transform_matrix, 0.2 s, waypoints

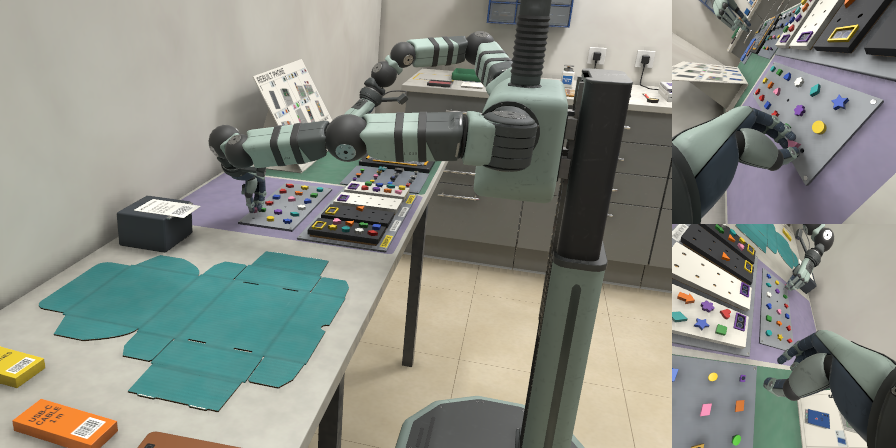R 475 -252 108, 0 0 -100, 58 81 0, 15, tips 13 20 105, 13 59 106, 5 37 62, -9 34 56. L 620 123 27, -1 0 -100, 9 100 0, 6, tips 12 -31 104, 20 -50 105, 5 -49 104, -8 -34 51. Base. Camera 48 1477 557, 25 -90 -36, -96 -28 4
right matrix: -0.815 0.579 -0.003 0.475 0.579 0.815 0.004 -0.252 0.005 0.002 -1.000 0.108; gripper: 0.015; thumb: 0.013 0.020 0.105; index: 0.013 0.059 0.106; middle: 0.005 0.037 0.062; ring: -0.009 0.034 0.056
left matrix: -0.996 0.092 -0.008 0.620 0.093 0.996 -0.004 0.123 0.008 -0.005 -1.000 0.027; gripper: 0.006; thumb: 0.012 -0.031 0.104; index: 0.020 -0.050 0.105; middle: 0.005 -0.049 0.104; ring: -0.008 -0.034 0.051
base: 0.000 0.000 0.000

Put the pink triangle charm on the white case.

right matrix: -0.815 0.579 -0.002 0.475 0.579 0.815 0.003 -0.252 0.004 0.001 -1.000 0.108; gripper: 0.014; thumb: 0.012 0.020 0.105
left matrix: -0.992 0.128 -0.004 0.600 0.128 0.992 -0.003 0.111 0.004 -0.004 -1.000 0.047; gripper: 0.000; thumb: 0.013 -0.035 0.103; index: 0.020 -0.048 0.104; middle: 0.005 -0.047 0.104; ring: -0.008 -0.035 0.050
